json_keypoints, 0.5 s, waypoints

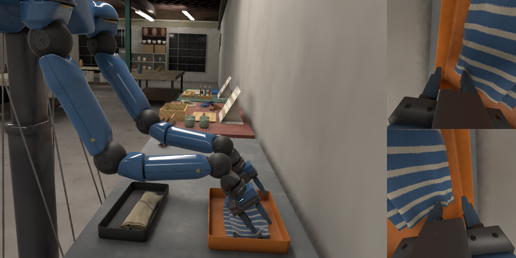R 692 -206 847, 60 0 -80, 80 0 60, 44. L 710 1 848, 61 0 -80, -80 0 -61, 44. Base. Camera 525 -1134 1342, -5 97 -22, 100 6 4
{"right": {"points": [619.2, -206.3, 942.2, 666.3, -206.3, 827.3, 717.0, -206.2, 865.7]}, "left": {"points": [636.9, 0.6, 943.7, 684.4, 1.0, 829.0, 735.0, 1.1, 867.6]}, "base": [0.0, 0.0, 0.000]}

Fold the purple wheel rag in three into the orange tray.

{"right": {"points": [641.4, -205.9, 995.9, 669.2, -206.0, 874.9, 725.6, -205.9, 904.6]}, "left": {"points": [657.8, -0.6, 997.4, 685.8, 0.2, 876.4, 742.2, 0.2, 906.3]}, "base": [0.0, 0.1, 0.000]}
